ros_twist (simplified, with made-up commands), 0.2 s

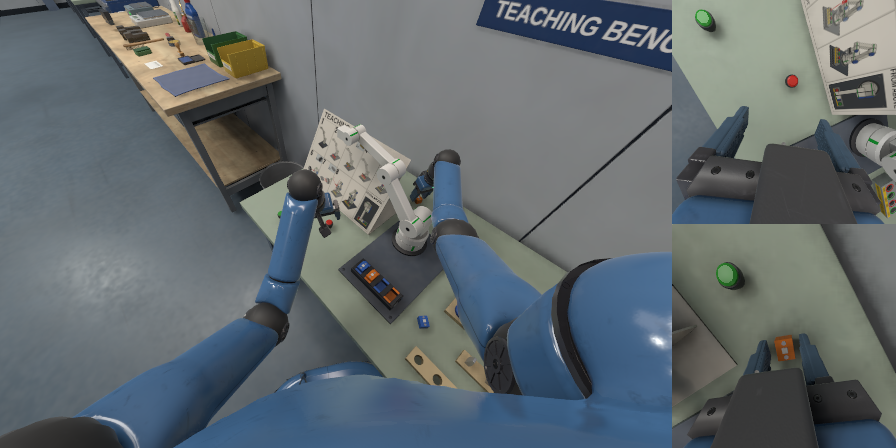R 698 -470 810, 26 3 -96, 12 -99 0, 42. L 568 -56 922, 30 -17 -94, -3 -99 17, 94. Base. Camera 103 -14 1507, 59 -11 -80, -19 -98 0

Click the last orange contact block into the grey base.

right_twist: {linear: {x: 0.000, y: 0.000, z: 0.000}, angular: {x: 0.00, y: 0.00, z: 0.00}}
right_gripper: {position: 0.002}
left_twist: {linear: {x: 0.000, y: 0.000, z: 0.000}, angular: {x: 0.00, y: 0.00, z: 0.00}}
left_gripper: {position: 0.094}
cmd_vel: {linear: {x: 0.000, y: 0.000}, angular: {z: 0.00}}
